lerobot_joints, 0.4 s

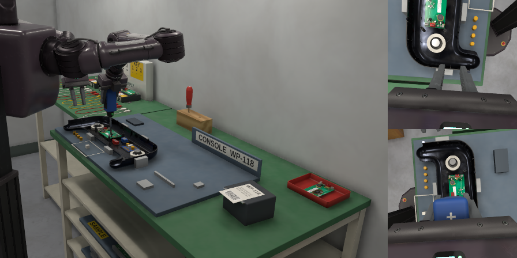R joints 110 64 -107 130 -61 3 102, 426 -146 189, 24 34 -91, 82 -58 0, 42. L joints 105 21 -117 83 -59 34 30, 505 43 130, -20 -28 -94, -81 58 0, 30. Torso joints 772. Base. Camera -1024 -943 664, 90 26 -34, 29 -95 4
{"right_j1.pos": 109.9, "right_j2.pos": 64.4, "right_j3.pos": -106.7, "right_j4.pos": 130.0, "right_j5.pos": -61.4, "right_j6.pos": 2.6, "right_j7.pos": 102.2, "right_grip.pos": 38, "left_j1.pos": 104.9, "left_j2.pos": 21.0, "left_j3.pos": -117.4, "left_j4.pos": 82.8, "left_j5.pos": -59.5, "left_j6.pos": 33.9, "left_j7.pos": 30.2, "left_grip.pos": 27, "t1.pos": 772.2, "forward.pos": 0.0, "left.pos": 0.0, "turn_left.pos": 0.0}

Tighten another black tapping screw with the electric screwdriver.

{"right_j1.pos": 108.8, "right_j2.pos": 64.7, "right_j3.pos": -107.4, "right_j4.pos": 130.1, "right_j5.pos": -60.2, "right_j6.pos": 0.9, "right_j7.pos": 101.9, "right_grip.pos": 29, "left_j1.pos": 104.9, "left_j2.pos": 20.8, "left_j3.pos": -117.4, "left_j4.pos": 82.6, "left_j5.pos": -59.5, "left_j6.pos": 34.1, "left_j7.pos": 30.1, "left_grip.pos": 27, "t1.pos": 771.5, "forward.pos": 0.0, "left.pos": -0.1, "turn_left.pos": 0.0}
